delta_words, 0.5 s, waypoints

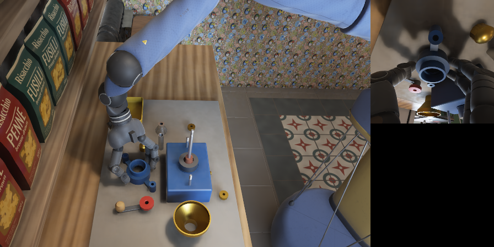R -92 801 564, 24 93 -27, 73 0 68, 69, tips 0 -47 177, 15 45 178, -15 45 178. Camera 843, 5 72 69, 100 -7 0

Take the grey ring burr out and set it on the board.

R right 3 up 87 away 1 cw 4 close 6t500505500i500498500m500498500
